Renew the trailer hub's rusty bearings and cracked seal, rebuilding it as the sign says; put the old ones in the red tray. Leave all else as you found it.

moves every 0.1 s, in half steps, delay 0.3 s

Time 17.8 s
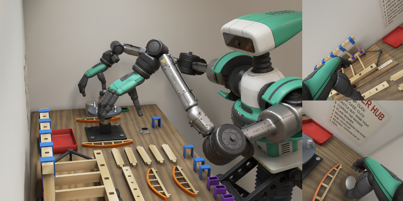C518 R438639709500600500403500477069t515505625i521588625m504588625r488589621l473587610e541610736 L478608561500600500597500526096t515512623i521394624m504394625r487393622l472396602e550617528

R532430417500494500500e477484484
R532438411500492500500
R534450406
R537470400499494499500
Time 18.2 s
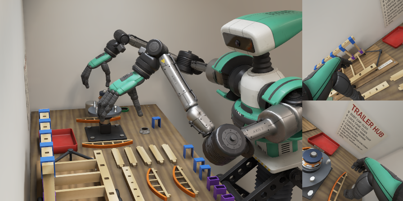C518 R444625692500600501404500473069t515505625i521588625m504588625r488589621l473587610e539608734 L478608561500600500597500526096t515512623i521394624m504394625r487393622l472396602e550617528

R536484401497494500500
R529496417499492499500
R523500439500494500500
R513500466500496500500
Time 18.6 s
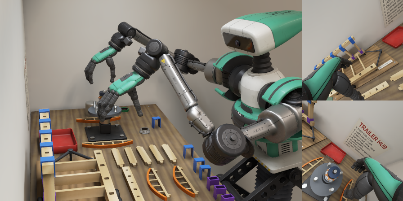C518 R451616673500600500405500470069t515505625i521588625m504588625r488589621l473587610e533606730 L478608561500600500597500526096t515512623i521394624m504394625r487393622l472396602e550617528

hold
hold
hold
hold
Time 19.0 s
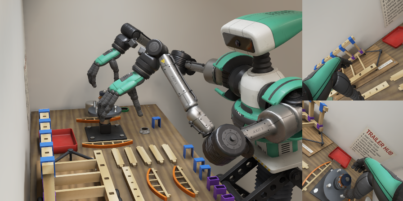C518 R455616662499600500406500466069t515505625i521588625m504588625r488589621l473587610e530607726 L478608561500600500597500526096t515512623i521394624m504394625r487393622l472396602e550617528

hold
R500518500t500504500i500495500m500495500r500495500l499498500
R501538501499500501500l499498500
R501548501m500495500r500495500l499500499
R500542503499500504500t500504500i500496500m500496500r500496500l499503498
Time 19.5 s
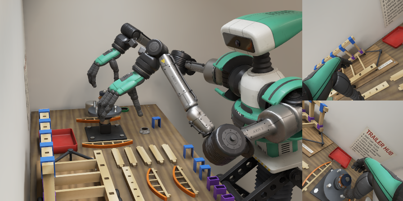C518 R455616662500600500406500466069t515505625i521588625m504588625r488589621l473587610e530607726 L478608561500600500597500526096t515512623i521394624m504394625r487393622l472396602e550617528

R500526500l499503498
Rt500504500l499504498
Rt501512499i500494499m500496499l499507498
Rt500501500i500499500m500499500l499506498
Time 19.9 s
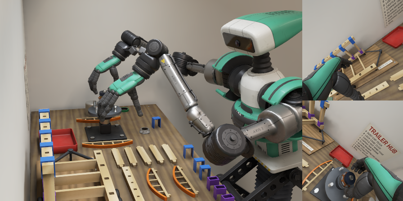C518 R455624663498600499406498466059t515509625i521583625m504583625r488583621l473583611e533609729 L478608561500600500597500526096t515512623i521394624m504394625r487393622l472396602e550618528

Rt500499500i500501500m500501500l500496499
Rt500502500i500496500m500496500r500495500l500501499
Ri500495500m500495500l500501499
Rr500495500l499500499
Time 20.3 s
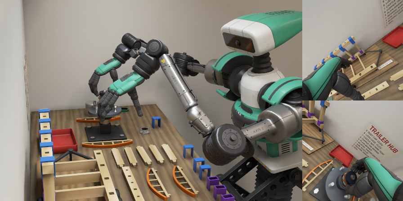C518 R455625663498600499406497466046t515517624i521578625m504579625r488581621l473585610e533610730 L478608561500600500597500526096t515512623i521394624m504394625r487393622l472396602e550617528

Rt500504500i500496500m500495500r500495500
Rt500504500i500495500m500495500r500495500l500497500
Rm500495500r500495500l500496500
Rt500499500i500499500m500501500r500495500l500495500
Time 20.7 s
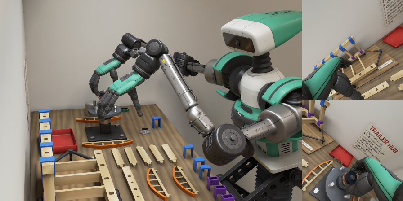C518 R455625663498600499406497466041t515519624i521575625m504575625r488577621l473584610e533610730 L478608561500600500597500526096t515512623i521394624m504394625r487393622l472396602e550617528

Rt501521495i500490498m500495499r500496500l500491500
Rt504541484i499479493m500490496l500491500
Rt507553472i499470489m501484494
Rt507551473
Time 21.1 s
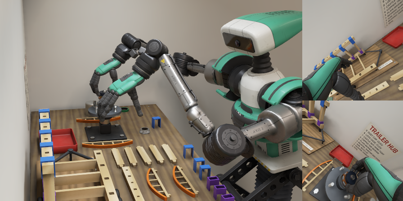C518 R455625663498600499406497466038t515520625i521573626m504572625r488571621l472579609e533610729 L478608561500600500597500526096t515512623i521394624m504394625r487393622l472396602e550617528

Rt507551473i499467488m501482494r500497500l500497500
hold
Rt508550472
Rt508551472
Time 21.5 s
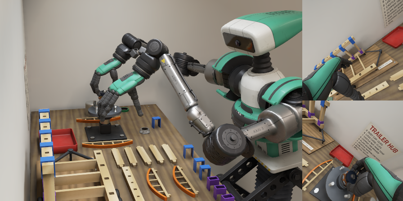C518 R455625663498600499406497466033t515524624i521573625m504572625r488568621l472570610e533610730 L478608561500600500597500526096t515512623i521394624m504394625r487393622l472396602e550617528

hold
R499494501
R499490501
R499486501
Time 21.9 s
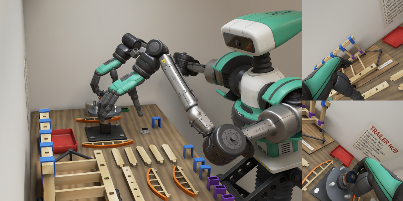C518 R455625662498600499406498465033t515524624i515573625m503571625r488565621l472568610e533610730 L478608561500600500597500526096t515512623i521394624m504394625r487393622l472396602e550617528

R499482501e497490497
R500478500e497488497
R500474500t504550472i505466487
R501484499
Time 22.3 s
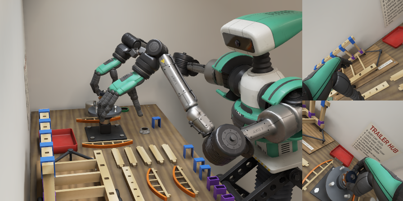C518 R455625663498600499406498466033t516524624i515573625m503571625r488565621l472568610e533610729 L478608561500600500597500526096t515512623i521394624m504394625r487393622l472396602e550618528

R499490499
R499492501
Rt501549473i506465487
R501496501
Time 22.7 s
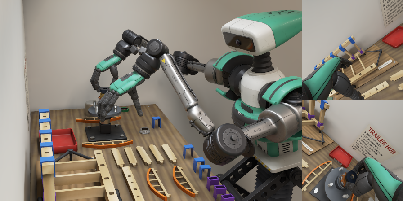C518 R455621663498600499406497466032t518525624i514573625m502571625r488565621l472568610e533608729 L478608561500600500597500526096t515512623i521394624m504394625r487393622l472396602e550617528

hold
hold
Rt508546477i500468489
Rt510538483i499472491m501482493
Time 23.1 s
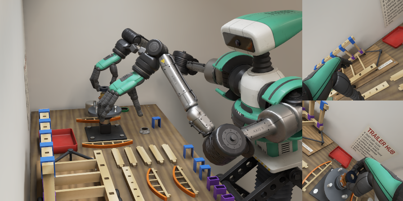C518 R455620663498600499406497466032t516525624i518573625m503572625r488565621l472568610e532608729 L478608561500600500597500526096t515512623i521394624m504394625r487393622l472396602e550617528

Rt512531489i498479494m500486495
Rt513523493i496484496
R507492498t512519496i498487497m500489497
R518476495500498500500t508517496i498487497m501491497
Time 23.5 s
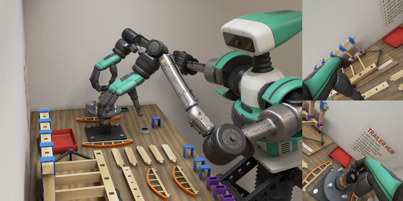C518 R455620663498600499406497466030t505527622i525572626m504574626r488565621l472568610e532608729 L478608561500600500597500526096t515512623i521394624m504394625r487393622l472396602e550617528

R537468491500490500500t504516496m501494498
R555476486500476500500t501516496i499488497
R568494484501466499500t500516496m500496499
R570506484501462499500
